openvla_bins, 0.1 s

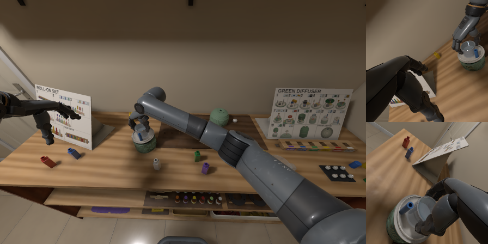R -216 34 647, 0 73 68, -96 -20 22, 54, tips 17 10 124, 27 81 124, 6 81 125, -14 43 57. L -417 19 436, -1 73 68, -3 68 -73, 96, tips 17 13 122, 29 -106 123, 6 -107 125, -18 -107 121. Base. Head 2 43. Camera 603, 0 -73 -68

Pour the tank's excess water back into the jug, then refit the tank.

129 127 128 128 128 128 105 128 128 128 128 128 128 128 128 128 128 128 128 128 128 128 128 128 128 255 128 128 128 128 128 128 128 128 128 128 128 128 128 128 128 128 128
